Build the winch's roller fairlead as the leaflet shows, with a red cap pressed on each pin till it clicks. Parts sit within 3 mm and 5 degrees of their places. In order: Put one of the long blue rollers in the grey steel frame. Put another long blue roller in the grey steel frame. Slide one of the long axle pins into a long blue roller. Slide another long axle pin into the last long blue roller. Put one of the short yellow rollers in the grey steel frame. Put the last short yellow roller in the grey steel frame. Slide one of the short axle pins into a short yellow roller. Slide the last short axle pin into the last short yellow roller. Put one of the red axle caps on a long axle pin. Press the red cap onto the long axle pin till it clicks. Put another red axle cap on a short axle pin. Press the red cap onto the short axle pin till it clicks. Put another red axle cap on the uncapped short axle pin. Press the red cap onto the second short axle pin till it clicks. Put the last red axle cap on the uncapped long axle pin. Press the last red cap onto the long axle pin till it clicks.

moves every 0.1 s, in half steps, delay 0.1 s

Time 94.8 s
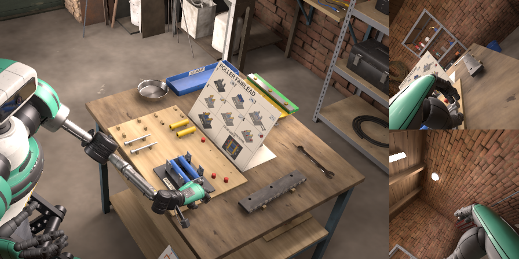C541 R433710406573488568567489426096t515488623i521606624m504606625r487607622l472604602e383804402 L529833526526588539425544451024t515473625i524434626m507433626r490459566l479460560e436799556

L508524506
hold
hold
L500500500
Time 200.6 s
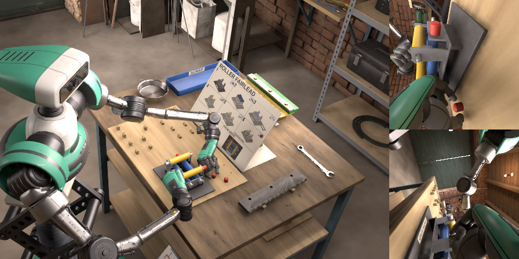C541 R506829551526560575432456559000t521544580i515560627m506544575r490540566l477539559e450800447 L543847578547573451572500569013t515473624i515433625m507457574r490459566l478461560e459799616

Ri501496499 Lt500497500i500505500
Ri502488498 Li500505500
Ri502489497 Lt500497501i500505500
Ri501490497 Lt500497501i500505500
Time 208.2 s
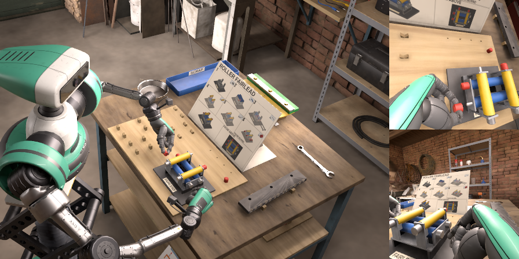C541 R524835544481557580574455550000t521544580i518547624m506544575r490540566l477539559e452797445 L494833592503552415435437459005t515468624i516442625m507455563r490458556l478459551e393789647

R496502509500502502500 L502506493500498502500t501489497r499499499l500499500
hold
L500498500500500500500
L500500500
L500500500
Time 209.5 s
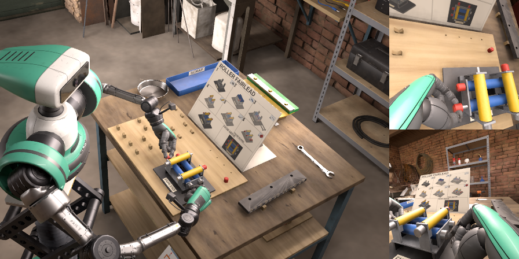C541 R523836548481557580576457548000t521544580i518547624m506544575r490540566l477539559e452798446 L497835588505552415437435457005t515468624i516441625m507455563r489457556l478458551e398790648

Ri499502500 L508498490
L506498492
L505500495
Ri499503501
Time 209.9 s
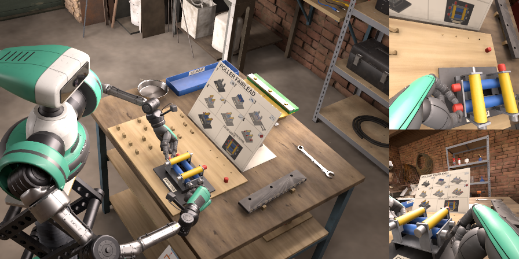C541 R523836548482557580576457548000t521544580i517546624m506544575r490540566l477539559e452798446 L498835586505552415437435457005t515468624i516441625m507455563r489457556l478458551e400790648

hold
hold
Ri499503501 L497500503498496499500t503491497i502509497
Ri499503501 L493500506497492497500i501508498
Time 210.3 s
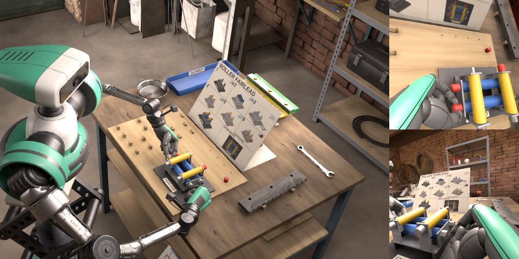C541 R523836548482557580576456548000t521544580i517547624m506544575r490540566l477539559e452798446 L498835586505552415437435457005t514468624i516442625m507455563r489457556l478458551e401790648

L493500506497492497500t502492498i501507498
Ri499503501 Lt501493498
hold
Lr500500501
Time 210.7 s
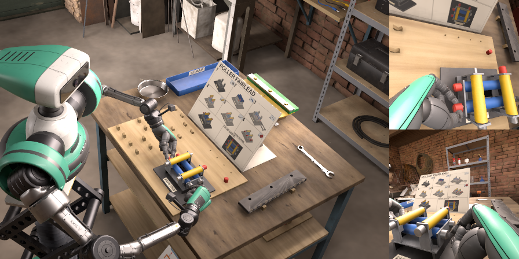C541 R522836547482557580576456548000t521544580i517548625m506544575r490540566l477539559e452798446 L498835587509551414438436455005t516468624i516441626m507455563r489457556l478458551e397791647

hold
Li501507498
Lm500500501l501501501
L499500504
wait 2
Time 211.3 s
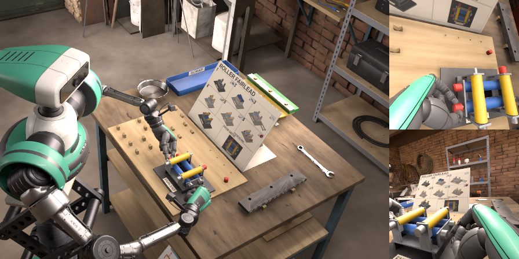C541 R523836548482557580576457548000t521544580i517548625m506544575r490540566l477539559e452798446 L498835587509551414438436455005t516468624i516441626m507455564r490457557l478459552e397791647

hold
R506496492500498498500 L491498515t501491498i502510497
R512490476499498496500 L487494530t501490497i502511496m500500499l500500499e477490500
R509484465498494484500i500501500 L500486539499508496500t501488497i502512496r500500499e491484506
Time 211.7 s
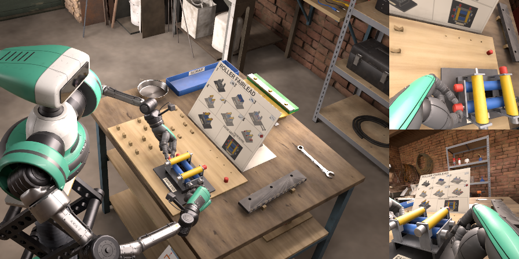C541 R523836547481557580576456549000t521544580i517549625m506544575r490540566l477539559e452798446 L497835588509551414438436455005t516468624i516441626m507455564r490457557l478459552e396791647

R496482462497488474500i500498499 L522478536498520490500
R484482469497484466500 L541478523496530485500
R479484474499482465500i500498500 L548482510497534482500l500499500
R476484479499482465500 L549486504497534482500
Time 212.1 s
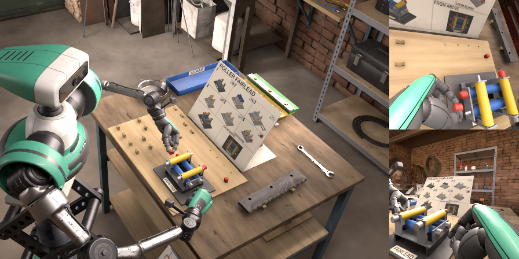C541 R523833540485561578564446554000t521544580i517548624m506544575r490540566l477539559e450797443 L500832595502549413430439464004t515468624i516442626m507455563r490458556l478459551e398789648

R474484480497482466500e482508486 L546486503497534482500
R473484482497482464500e482508486 L542488502497534482500
R473486484499482463500e486506487 L537490501497536482500
R473488490499482465500i500501500 L535492499497536482500
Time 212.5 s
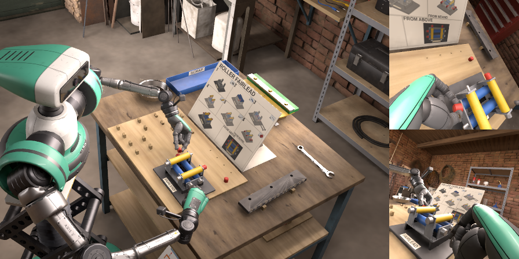C541 R518830536492566575542434562000t521544580i517547624m506544575r490540566l477539559e446798439 L509829595487548413416448484004t515468624i516442626m507455563r490457556l478458551e411789649

R472488497499482465500 L533492500497534482500
R472488503497482466500 L531492498497534480500
R469490510497482466500i500498500 L527492499495534481500
R467494517499482463500 L526492497496536483500
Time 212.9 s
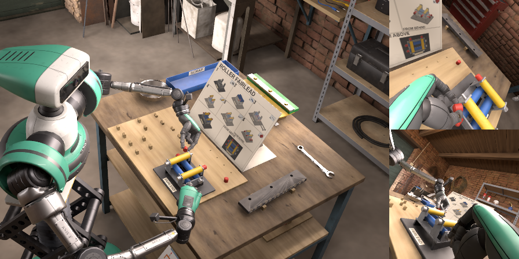C541 R513827535500568574516427567000t521544580i517548624m506544575r490540566l477539559e444798437 L515828595472548417409459507004t515468624i516442626m507455563r490457556l478458551e422793646

R466496521499482463500 L526492497497536482500
R466496527499482465500i500501500 L526492497497534482500
R466496536499482465500 L524494498497534482500
R463500542499482465500 L522494498497534482500
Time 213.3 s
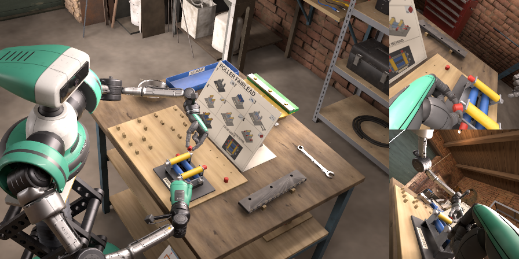C541 R506826539508568573489428568000t521544580i517546624m506544575r490540566l477539559e443799437 L520826595458550425409471531004t515468624i516442626m507455563r490457556l478458551e434796640

R463500549497484466500 L522494498497534480500
R462502553497484466500 L520494497497536480500
R462502555499482463500 L519496495497536482500
R461502557499482463500 L519496495497536482500
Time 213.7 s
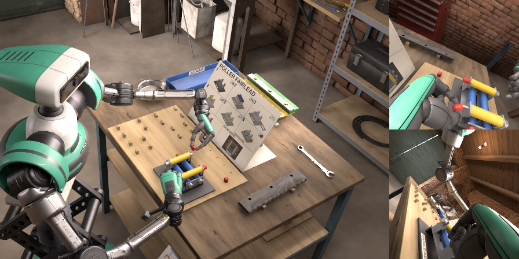C541 R500827549516566573465435567000t521544580i517548624m506544575r490540566l477539559e444801440 L524825595448555435417483553004t515468624i516442626m507455563r490457556l478458551e447796633

R463504557499482465500 L517498496497534482500
R463504557499482465500 L515500492497534482500
R469504555498484468500 L508504490497534482500
R490506548498488476500 L498510486497526486500
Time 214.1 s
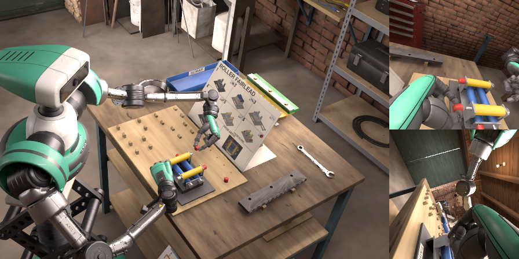C541 R492827561523562575441447561000t521544580i517548624m506544575r490540566l477539559e447803446 L527825594440560447431494572004t515468624i516442626m507455563r490457556l478458551e459792626

R507510535499494488500 L488516485498518492500
R511508520501498496500 L489514488499508496500
hold
hold
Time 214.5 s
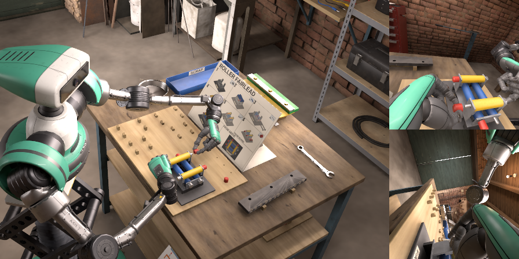C541 R492829569526560576432455558000t521544580i517548624m506544575r490540566l477539559e450803452 L526828592437564455442500581004t515468624i516442626m507455563r490457556l478458551e462791622

hold
Lt503488497i501511496
hold
L500500500
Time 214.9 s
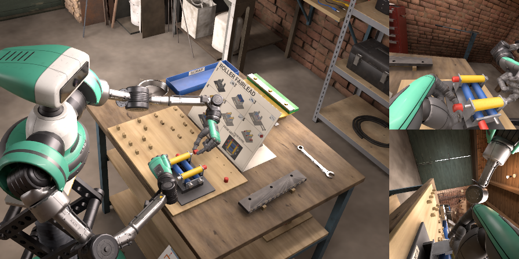C541 R492829569526559576432455558000t521544580i517548624m506544575r490540566l477539559e450803452 L526828592438564455441500581004t515468624i516442626m507455563r490457556l478458551e462791622

hold
hold
R502498501 L497500497502502500500
R504498501500498498500 L496500493504506499500
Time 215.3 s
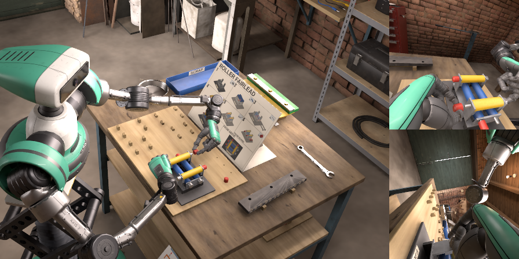C541 R492829569526559576432455558000t521544580i517548624m506544575r490540566l477539559e450803452 L526828592438564455441500581004t517468624i516442626m507455563r490457556l478458551e462791622

R507496502 L494500491503508497500t500488496
R507496502 L494498493501508498500
R505496503 L490500494
R505498503498500500500i499504502 L490498492
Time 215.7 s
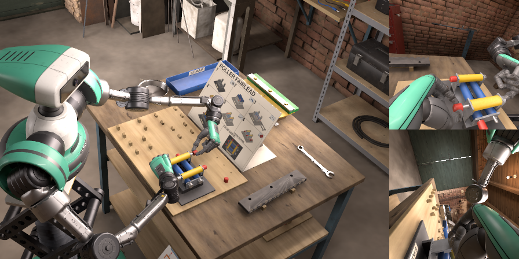C541 R493828569526559576431456558000t521544580i517548624m506544575r490540566l477539559e450803453 L525828591437565459445500584004t516468624i516441626m507455563r490457556l478458551e462791622

L487500491
R505500503500500500500i499503501 L488498493
Ri500501500 L488500495
L493500496
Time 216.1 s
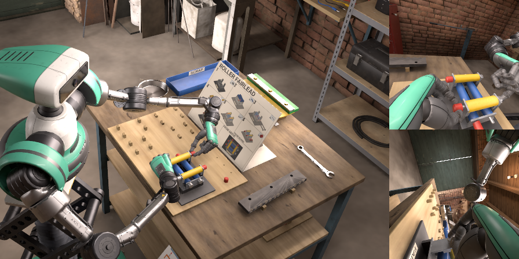C541 R493828569525560576431456558000t521544580i517549625m506544575r490540566l477539559e451802453 L522828589436565459446499584004t516468624i516441626m507455563r490457556l478458551e460793623

Ri499502501
Ri499503501
Ri499501500
Ri500499500
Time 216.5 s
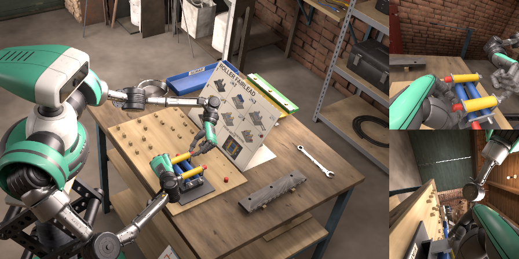C541 R493828569525560576431456557000t521544580i517550625m506544575r490540566l477539559e451802453 L522828588437566459445500584004t515468624i516441625m507455563r490457556l478458551e459794624

Ri500496499
L498500499500500500500t501494499i501506499
R505500503 L500500500t500501500i500501500
Li500499500
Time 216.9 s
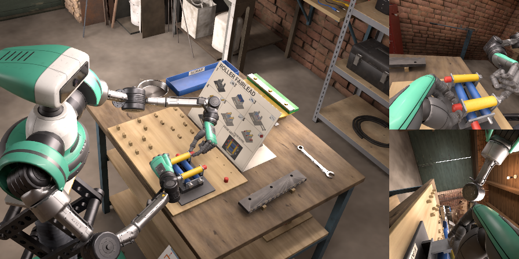C541 R493828569525560576431456557000t521544580i517548625m506544575r490540566l477539559e451802454 L521828588437566459445500584004t515468624i516441626m507455563r490457556l478458551e458794624

Ri500498499 Lt500501500
Lt501501500i500498500
Lt501502500i500497500
Ri500496499 L507500504t500506500i499493500m500500503r500500503l501502502
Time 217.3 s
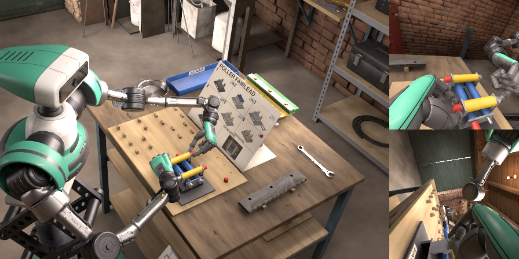C541 R493828569525560576431456557000t521544580i517548624m506544575r490540566l477539559e451802454 L521828588437566459445500584007t515470624i516439626m507455563r490457556l478458551e458794624

Ri500497499 L517500510t500504500m500500505r500501504l500501503
Ri500496499 L518500520t500502500m500503506r500503504l501502505
Ri500498499 L512504530m499501506r500502505
L500506531m499500505r500501505
